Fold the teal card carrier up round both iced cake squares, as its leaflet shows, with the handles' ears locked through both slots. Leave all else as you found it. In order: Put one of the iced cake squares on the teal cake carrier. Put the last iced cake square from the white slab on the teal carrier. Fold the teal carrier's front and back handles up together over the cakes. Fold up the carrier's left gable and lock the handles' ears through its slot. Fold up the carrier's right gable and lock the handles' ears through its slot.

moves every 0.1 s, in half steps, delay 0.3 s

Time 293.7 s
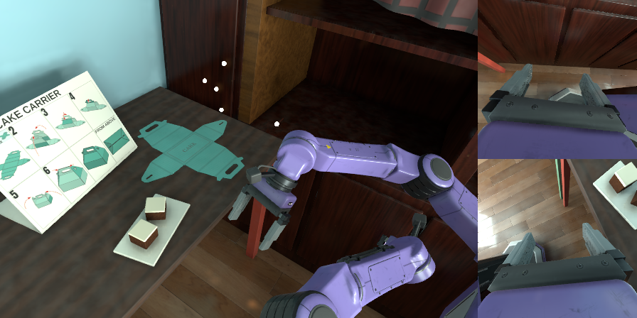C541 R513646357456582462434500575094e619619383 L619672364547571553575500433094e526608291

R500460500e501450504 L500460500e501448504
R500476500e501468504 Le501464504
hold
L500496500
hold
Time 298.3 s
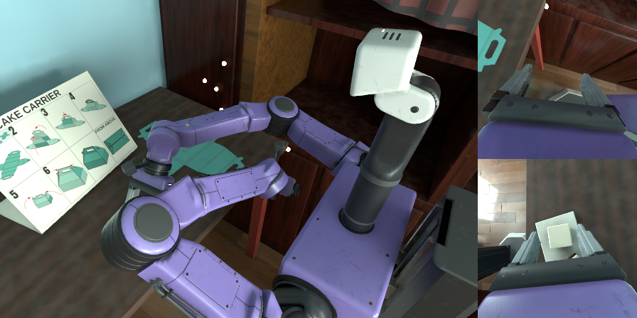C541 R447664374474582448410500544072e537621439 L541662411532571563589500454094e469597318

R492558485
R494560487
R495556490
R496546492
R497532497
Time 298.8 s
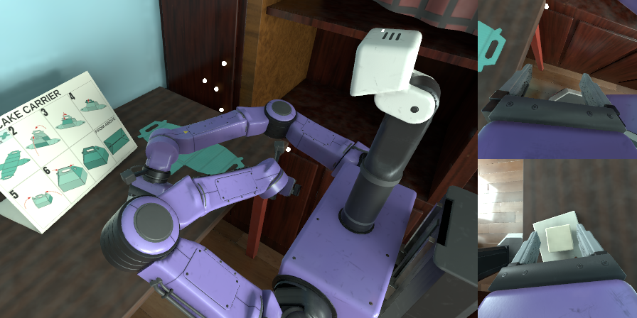C541 R446671372474582448410500544072e535625438 L541662411532571563589500454094e469597318

hold
R500508500
hold
R502500501500500500496
hold
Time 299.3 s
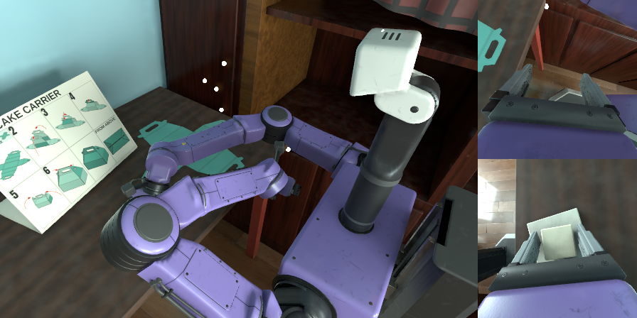C541 R445678371474582448410500544072e534628438 L541662411532571563589500454094e469597318

hold
hold
hold
R501500498500500500496
hold
R500500500500500500496
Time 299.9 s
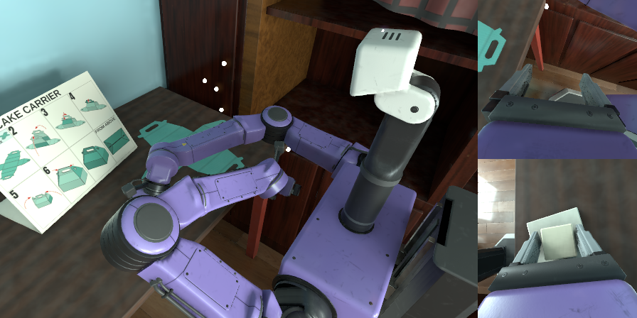C541 R445679371474582448410500544068e534628438 L541662411532571563589500454094e469597318

hold
R500500500500500500496
hold
R500500500500500500496
hold
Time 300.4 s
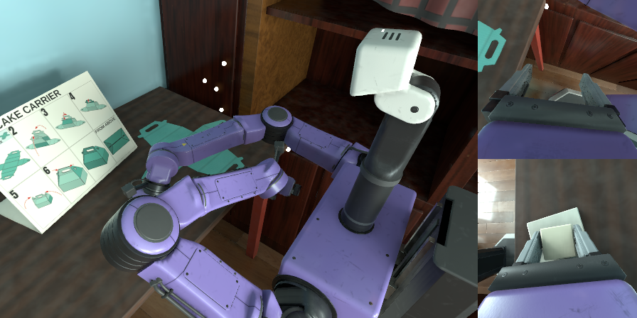C541 R445679371474582448410500544059e534628438 L541662411532571563589500454094e469597318

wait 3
R500464500
R499430502
R502398513
R505394531
R512418565500502500500
R516452600500504500500e539472542
R522480625501506498500
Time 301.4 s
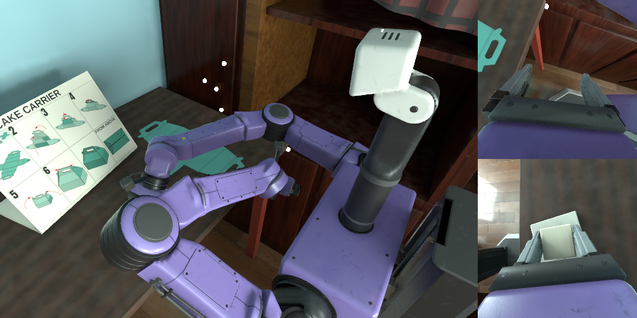C541 R445669372474582448410500544059e535623438 L541662411533571563589500454094e469597318

R523494640501506498500
R524498645499506497500
R524500645500506500500
R523502647500506500500
R524502645500506500500
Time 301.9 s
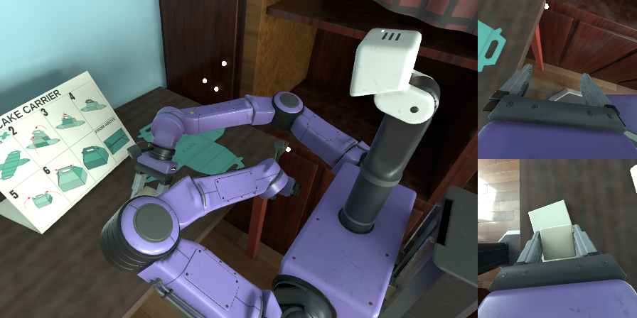C541 R448661391473582449412500547059e544620447 L541662411533571563589500454094e469597318

R523502647500506500500
R523502647500506500500
R524502645501506498500
R524502645501506498500
R524502645501508498500
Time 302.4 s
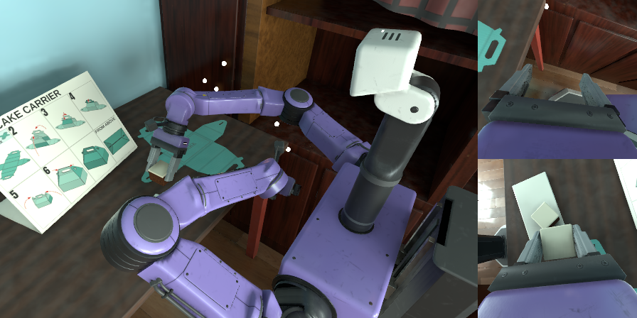C541 R452661418471581450413500550059e552622456 L541662411532571563589500454094e469597318

R523502647
R522502646500508500500
R521504642
R519524622502506501500
R517542596
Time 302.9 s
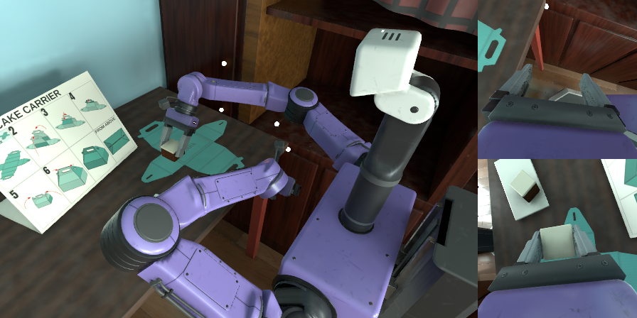C541 R456662446469582451416500554059e555623458 L541662411532571563589500454094e469597318

R512542561
R506530533
hold
hold
hold
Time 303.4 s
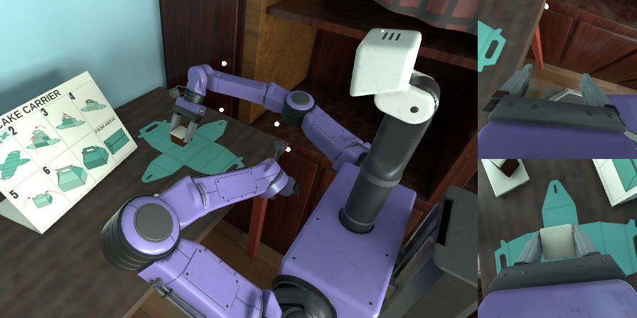C541 R459667466467582452417500556059e553627457 L541662411532571563589500454094e469597318

hold
R500518500
R498538499
R499556497
R498562499
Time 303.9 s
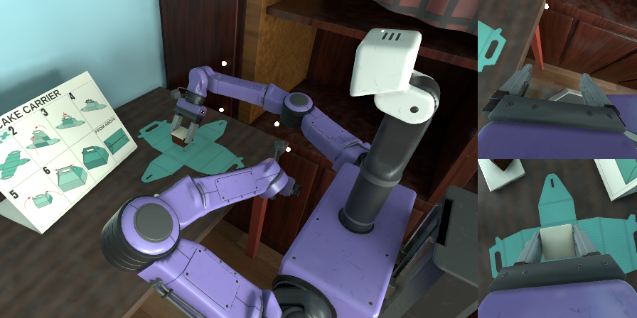C541 R459668467468582453417500556059e553627457 L541662411532571563589500454094e469597318

R501554498
R500538500
R501524498
R500514500500500500514
R500506500500500500513
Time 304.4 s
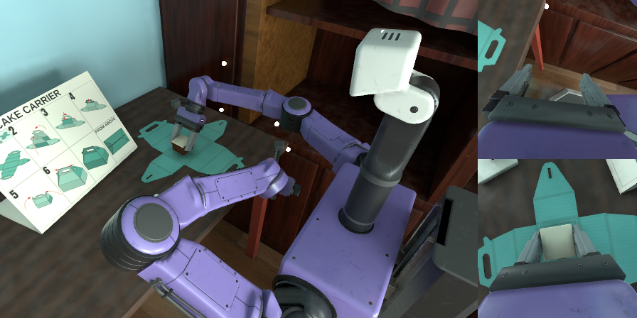C541 R459679466468582452417500556059e553632458 L541662411532571563589500454094e469597318

R500504500
hold
hold
hold
R504464506
R507428511
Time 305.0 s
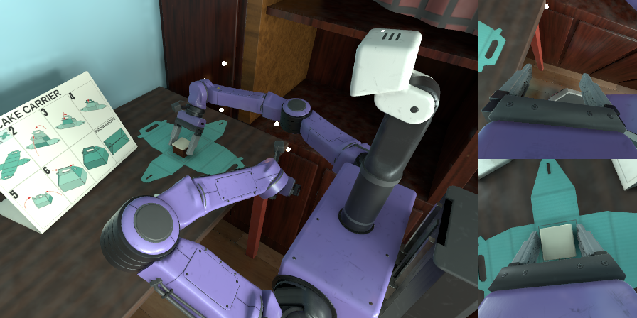C541 R459680466468582452417500556072e553633458 L541662411532571563589500454094e469597318

R510394509498504499500
R508386494498508499500
R500412456497520501500
R490444417499532502500
R482470381499542504500
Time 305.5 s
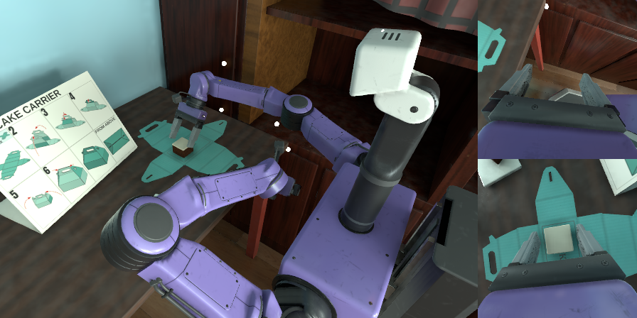C541 R460668468467582453418500557072e554627458 L541662411532571563589500454094e469597318

R480482363499546504500
R478488354496548505500
R479490352496550505500
R479494352496550505500e510464495
R478492354496550505500
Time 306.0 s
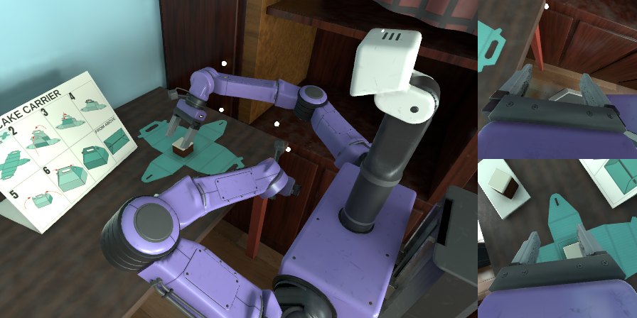C541 R457661448456581462434499575072e565623463 L541662411533571563589500454094e469597318

R480494355496550505500
R480494355496550505500
R482496355497550503500
R482498357497550503500
R484516370497546503500
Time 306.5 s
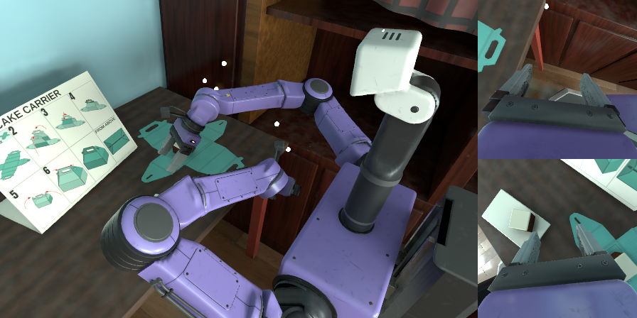C541 R453660421443579478462499592072e564615461 L541662411533571563589500454094e469597318

R486532388497540503500
R491532424
R495522458
hold
hold
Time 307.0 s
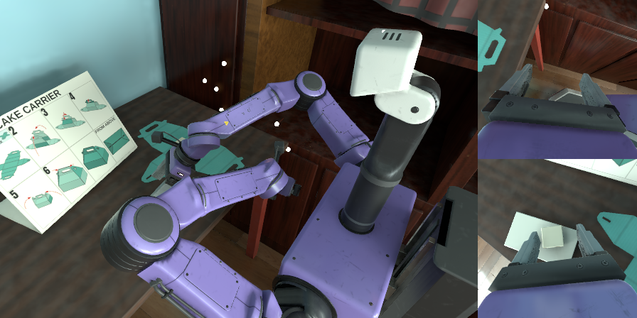C541 R451663398438578493489500599072e553606449 L541662411532571563589500454094e469597318

hold
R501500498
R499502497
R494518500500496500500
R489538501500492500500
R485552501
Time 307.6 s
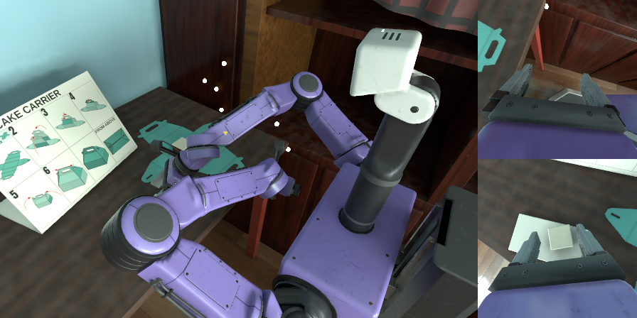C541 R450664396437578494491500600072e552606448 L541662411532571563589500454094e469597318

R485558499
R485558499
R488556498
R492544499
R494530498
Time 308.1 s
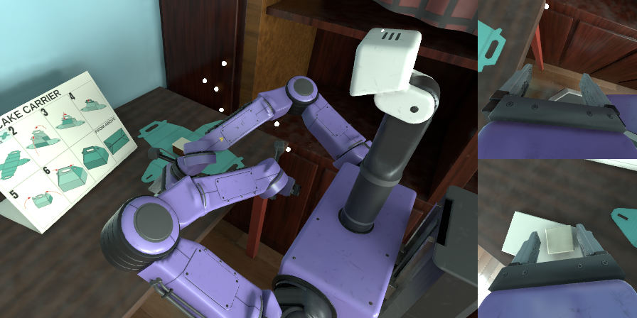C541 R448672396438578492488500599072e549610448 L541662411532571563589500454094e469597318

R498518499
R500508500
hold
R500500500500500500496
hold
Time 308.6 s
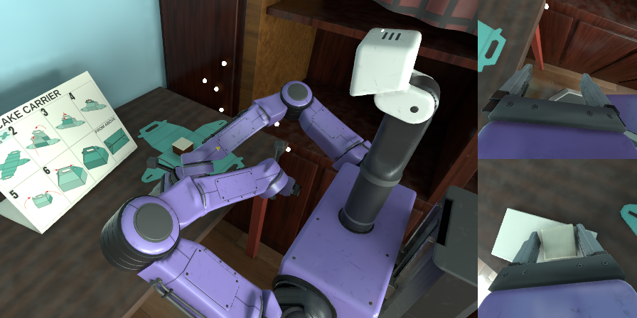C541 R447679396438578492488500599072e547613447 L541662411532571563589500454094e469597318

hold
R500500500500500500496
hold
R500500500500500500496
hold
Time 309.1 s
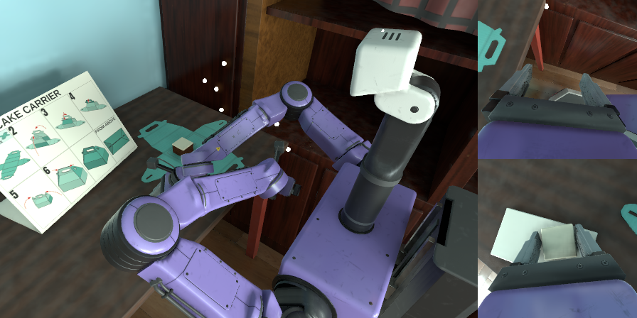C541 R447679396438578492488500599064e547613447 L541662411532571563589500454094e469597318

R500500500500500500496
hold
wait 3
R500462500
R501426503500498500500
R505396516500494500500
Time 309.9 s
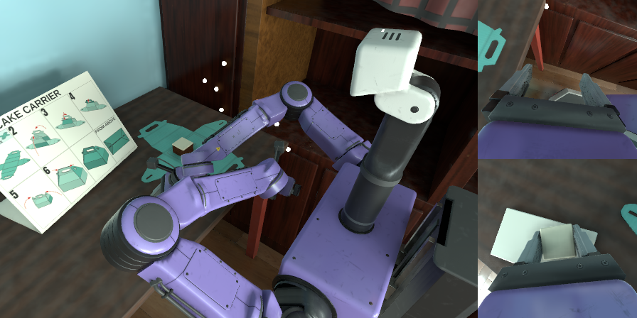C541 R447679396438578492488500599059e547613447 L541662411532571563589500454094e469597318

R510394535500488500500
R519422569500480500500
R526454601500470500500
R532482626500464500500
R535496638500460500500
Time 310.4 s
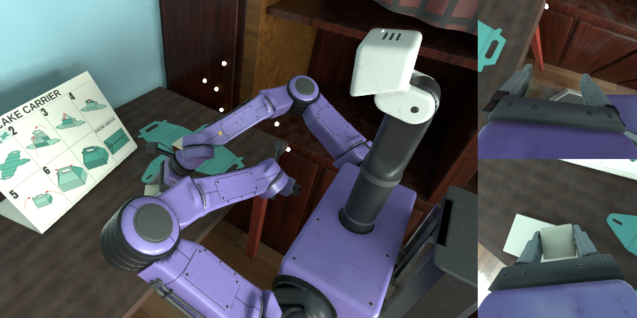C541 R448664400438578489483500599059e552608450 L541662411533571563589500454094e469597318

R537500643500460500500
R537502645500458500500
R539502643500458500500
R539502643500458500500
R539502643499458502500
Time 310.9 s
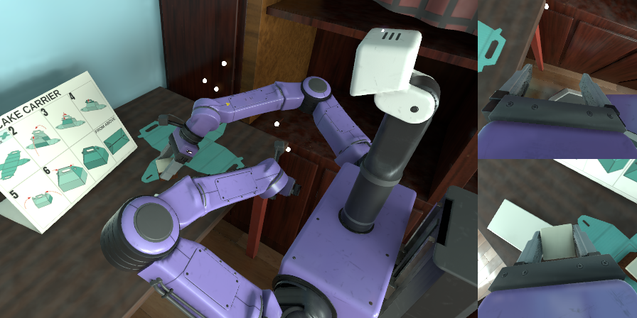C541 R454661424443578475460500592059e566617462 L541662411532571563589500454094e469597318

R539500643499458502500
R539500643499458502500
R539502643500458500500
R539502643500458500500
R538506641500458500500
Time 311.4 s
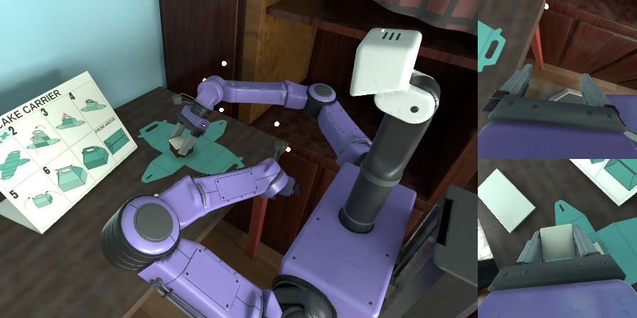C541 R460662452451578460437501578059e571624466 L541662411532571563589500454094e469597318

R533524623502464501500
R527542597502470501500
R518542561
hold
R503512511
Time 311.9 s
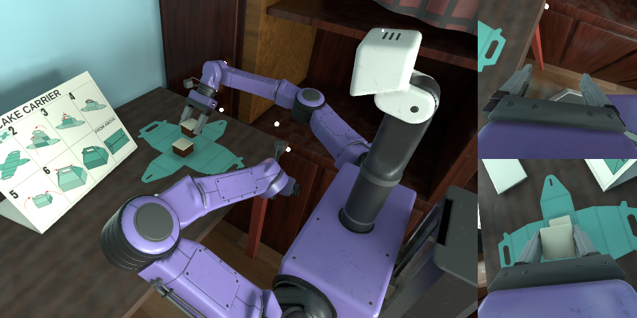C541 R467665477462577449420501560059e559627462 L541662411532571563589500454094e469597318

hold
hold
hold
R500520500
R500538500
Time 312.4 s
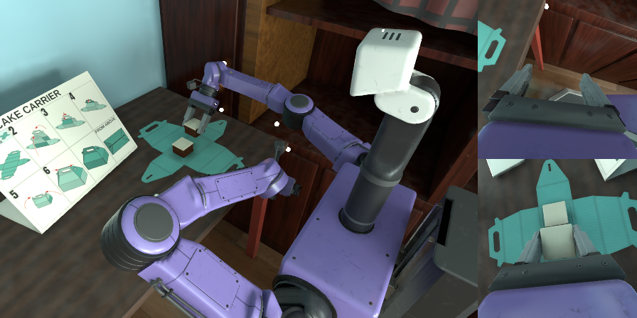C541 R468668481465578448417500556059e554629459 L541662411532571563589500454094e469597318

R500556500
R500560500
R500552500
R502540501
R502524501
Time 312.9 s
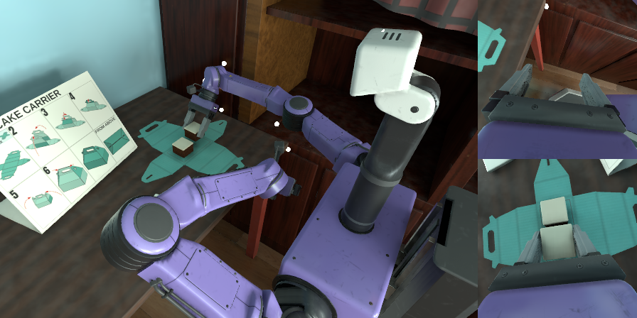C541 R468675481465578448417500556059e555632459 L541662411532571563589500454094e469597318

R502514501500500500514
R500506500500500500513
hold
hold
hold
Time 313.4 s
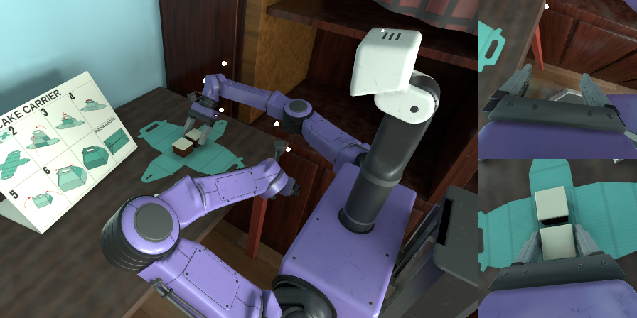C541 R468680481465578448417500556072e555634460 L541662411532571563589500454094e469597318

hold
R505462504 L507504511500500500460
R510426509500500500489 L512508521500500500460
R522396518500504500500 L513510523500500500460
R538396525499512502462 L510506516500500500473
R565426532497524501500
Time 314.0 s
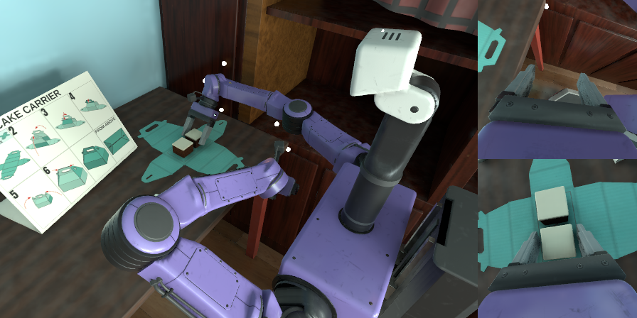C541 R468677481465578448417500556065e555633460 L541662412533571563589500454054e469597319

R587464535497534503500
R579490528497530503500 L502500501
R554498516
hold
hold
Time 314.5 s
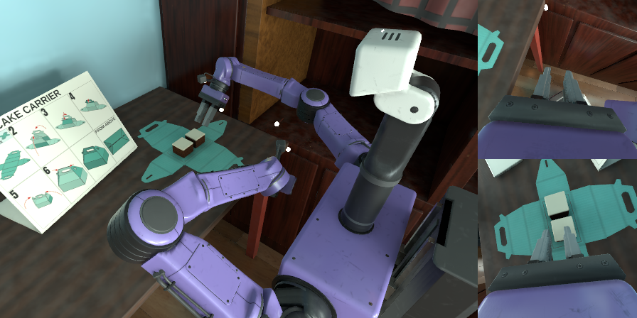C541 R479664487457577453426500567027e573627468 L542663414533571563589500454027e470597322

hold
hold
hold
B507500503
B520500508
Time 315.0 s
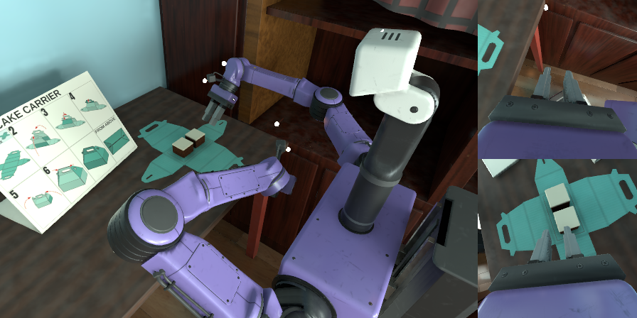C541 R482664488455576454429500570027e579627469 L543663414533571563589500454027e470597322

B536501516
B549501523
R491506501 B558502527
B563502527
B563502528
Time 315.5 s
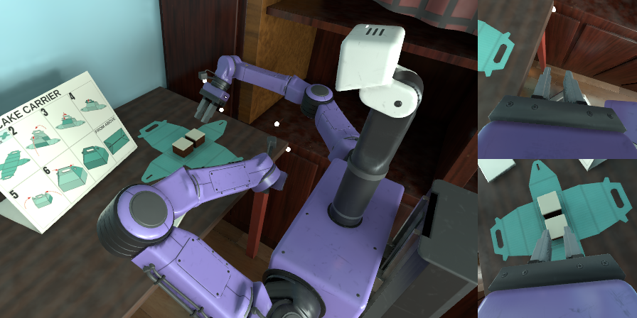C541 R467664491456576452426500567027e564627476 L530663419530571564590500457027e461597325

B558501524
B549501521
B536501516
R507496498 B520500509
hold
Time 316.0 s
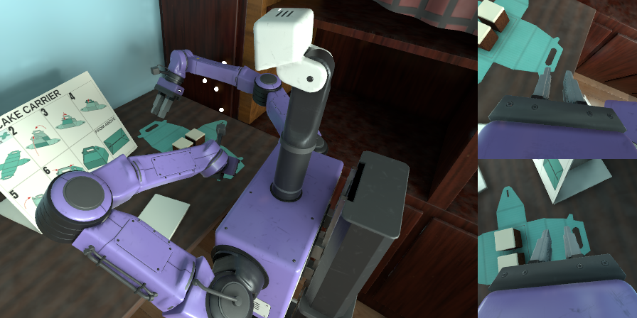C541 R428665497461576449420500561027e526627490 L497663431525571566594500465027e437597330

hold
hold
hold
hold
hold
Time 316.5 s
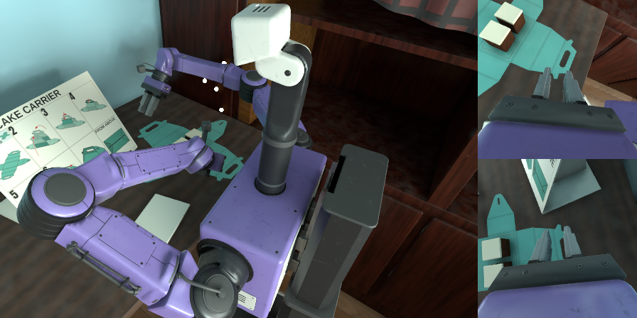C541 R423664497461576448420500559027e520627492 L493663432523571567594500467027e433597331

hold
R503514528500498500500 L536512526500516500500
R502530558500494500500 L567526553500530500500
R504550571 L591544574500542500500
R504564564500494500500 L595556577500544500500
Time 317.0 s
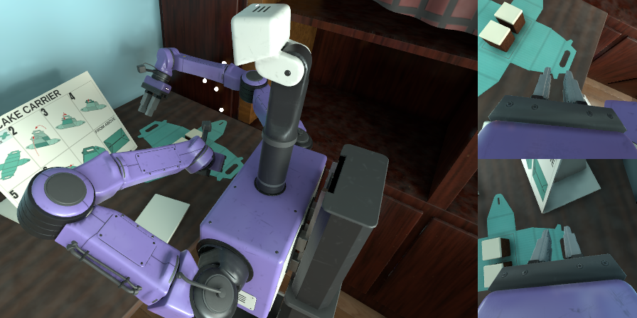C541 R423664497462576448419500559027e520627492 L493663433524571566594500466027e433597332

R503570541 L572572557500534500500
R502568520 L546578532
R500550506 L521564513503510499500
R499530502
hold
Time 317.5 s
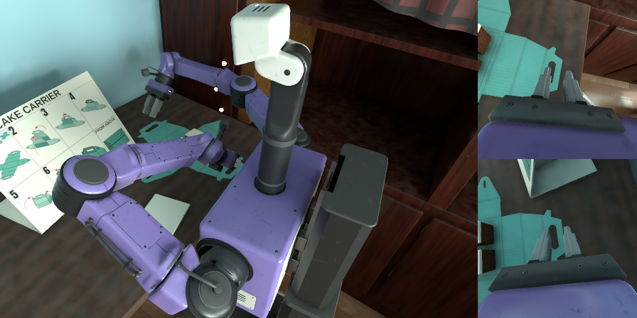C541 R423675508463576447418500557027e512632488 L507674445539571558584500445027e436608351

hold
hold
hold
R500508500501498498500 L498508499
R499516502 L498514499
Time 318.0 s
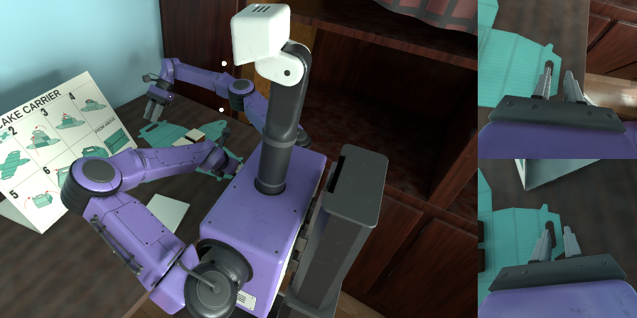C541 R423679508463576447418500557027e511634488 L508679445540571559583500444027e436610353

R500520500 L498520499
R500522500 L498522499
R500518500 L500520500e506500508
R500516500 L500516500e506498506
R500512500 L500512500e506498506
R500510500 L500510500e503500503
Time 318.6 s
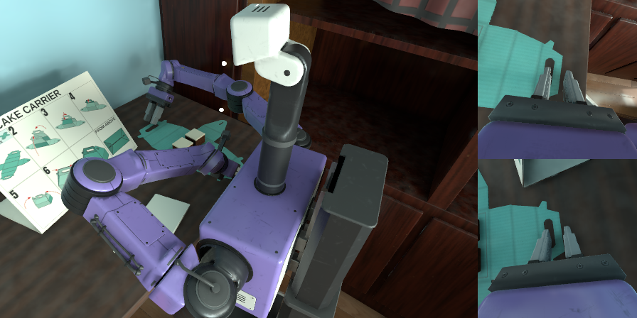C541 R423682508465577447417500556027e510635488 L508682445540571558583500444027e436611354

Le501502503
hold
hold
R500504500500500500473 L500506500497500501473
hold
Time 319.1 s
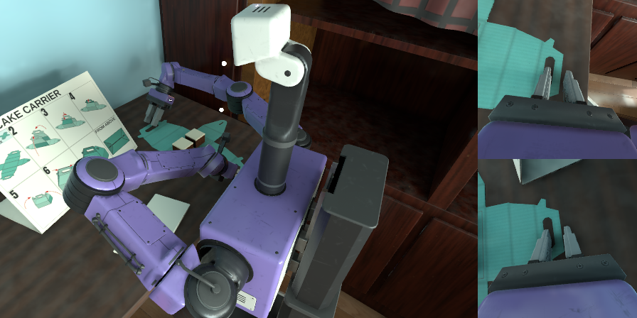C541 R423683508464577447417500556027e510636488 L508683446540570559583500444027e437611354

hold
hold
hold
hold
R498492499506500506500 L499492502494500494500
R501478498510500514500 L497478501490500486500
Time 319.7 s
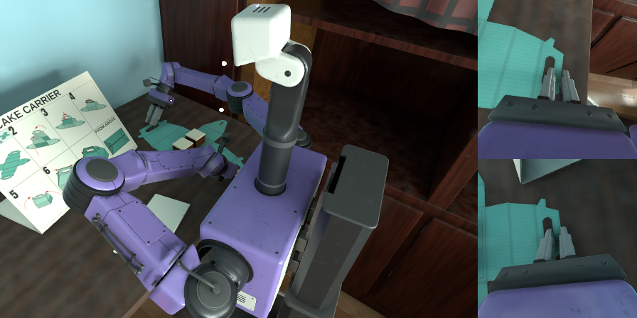C541 R423683508464577447417500556015e510636488 L508683445540571558583500444015e437611354

R503462497517502525500 L494462500483500475500
R509448492522504530500 L489450494479502468500
R513442487526506536500 L483444486476504465500
R518440483527508538500 L478442478474508464500
R522440478527510538500 L470444469472510463500
R526440473528512537500 L464444463472514463500
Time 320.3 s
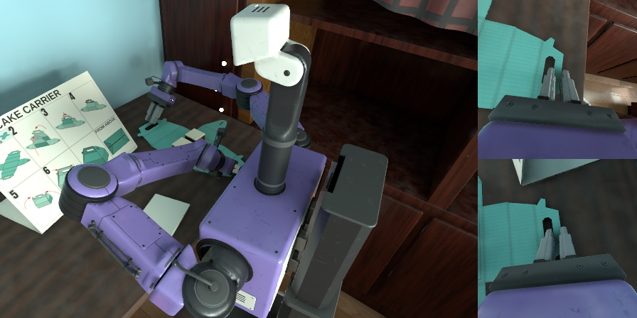C541 R423679508455577454419485556015e525633494 L507678445549570552581485444015e431619351

R530440466528514537500 L457446458470514463500
R534442461529514535500 L451446457470516463500
R535446457531516535500 L449448458469516465500
R538448456531516535500 L448450460469518467500
R537452451532516536500 L446452465467518466500
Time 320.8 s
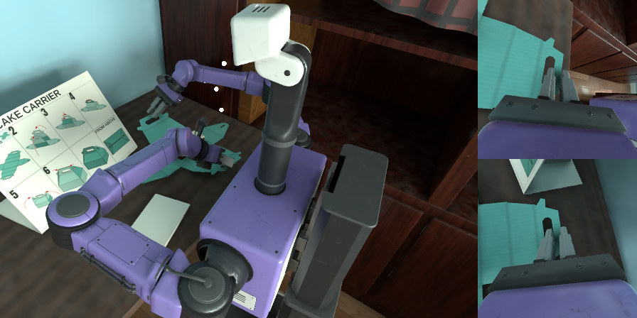C541 R428668504434570473430456557015e547633497 L501668439568564535570456444015e425630344

R538452449533514534500 L448454472467516466500
R538456447534512532500 L449456481464514467500
R536456447534510532500 L451458488466512468500
R536460449534508532500 L456462500464510469500
R528468459529506528500 L464470507469508473500
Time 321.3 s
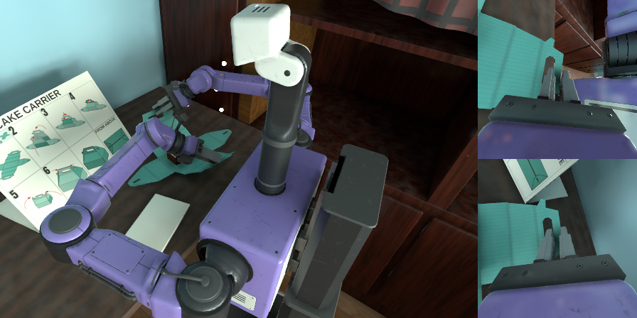C541 R435659496417556494449431551015e565635495 L492659432585551515551431448015e424635343

hold
R509490486
hold
L497498501
hold
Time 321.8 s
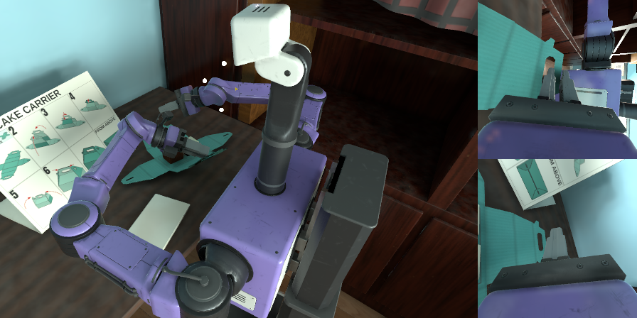C541 R440653489409540508466415539000e574638492 L485653432593537501534415461015e427636348

hold
L500500500
R500500500500500500527 L500500500500500500514
L500500500500500500512
hold
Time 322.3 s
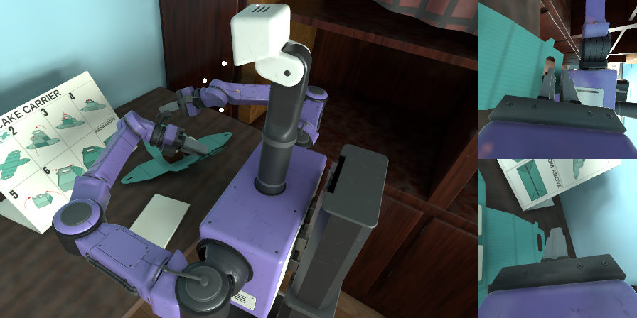C541 R441653488408540508466414539000e574638492 L484652432593536501534414461015e427636348

hold
R497502503495500496500 L503504497505500504500
R492512510485500487500 L508512488517500514500
R486520517474500477500 L514520482528500524500
R480526521464500469500 L518524477536500531500
R478528522459500465500 L519526475539500534500
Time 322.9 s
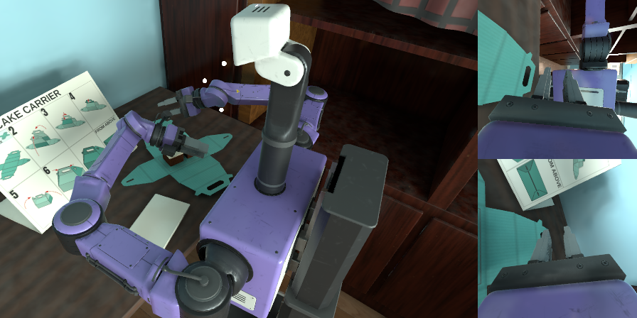C541 R440653488409540507466415539027e574638492 L484653432593537501534415461027e427636348

R478528522457500465500 L519528475541500535500
R480528521457500465500 L519528475541500535500
R480526521459500465500 L521528473541500535500
R480526521459500465500 L521526473541500535500
R480524521459500465500 L521526475543500535500
